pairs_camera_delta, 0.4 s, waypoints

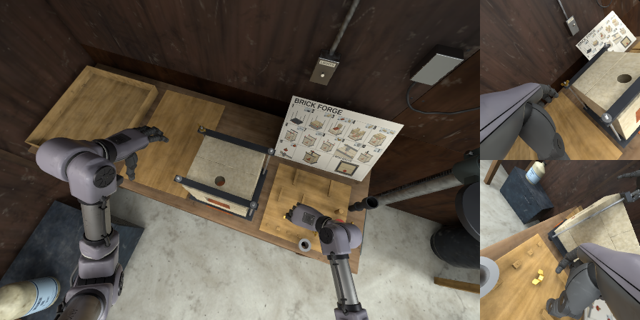R 228 218 830, 8 2 100, -96 -26 8, 30, tips 15 16 124, 23 77 126, 5 43 74, -11 40 66, -27 38 60. L -271 -7 619, 0 36 93, -50 81 -32, 96, tips 15 25 117, 27 -118 116, 5 -119 117, -17 -119 114, -42 -113 95. Base. Head 0 68. Camera 934, 0 -37 -93

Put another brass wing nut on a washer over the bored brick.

R: position x=-22 y=+15 z=+4 rotation rx=+22.5 ry=+3.6 rz=+4.1 grip=+1 thumb thumb_x=+0 thumb_y=+0 thumb_z=+0 index index_x=+0 index_y=+0 index_z=+0 middle middle_x=+0 middle_y=+0 middle_z=+0 ring ring_x=+0 ring_y=+0 ring_z=+0 little little_x=+0 little_y=+0 little_z=+0 | L: position x=+0 y=+0 z=+0 grip=-1 thumb thumb_x=+0 thumb_y=+0 thumb_z=+0 index index_x=+0 index_y=-1 index_z=-1 middle middle_x=+0 middle_y=-1 middle_z=+1 ring ring_x=+0 ring_y=+0 ring_z=+0 little little_x=+0 little_y=-2 little_z=-1 | base forward=+0 left=+0 turn_left=+0.0
